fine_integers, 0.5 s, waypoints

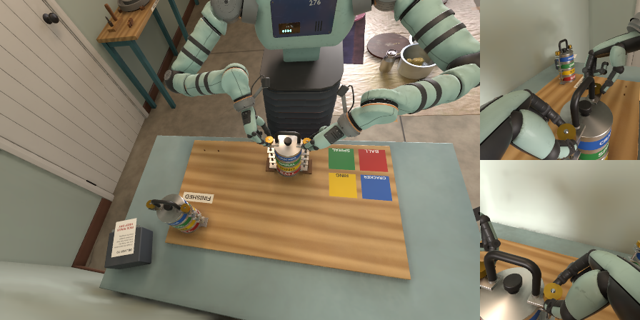R 450 -79 179, 8 57 -82, 99 -14 0, 8, tips 12 25 104, 15 54 105, 5 37 52. L 453 39 180, -34 -47 -82, -81 58 0, 10, tips 13 -24 104, 13 -55 105, 6 -38 53. Base. Camera 835 16 775, -44 -25 -86, -17 97 -19
45027,-7876,17920,-20180,-17506,-6396,815,1154,2508,10362,1473,5418,10537,547,3748,5241,45314,3944,18001,11757,-22868,3679,1013,1258,-2399,10437,1254,-5550,10496,586,-3795,5311,0,0,0

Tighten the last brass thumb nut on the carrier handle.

45042,-7891,17981,-20858,-16874,-6573,0,2041,4813,9460,1746,2886,9406,545,3751,5233,45328,3908,17986,11862,-22840,3744,0,1384,-3152,10241,1412,-4697,10287,568,-3781,5421,-16,67,3
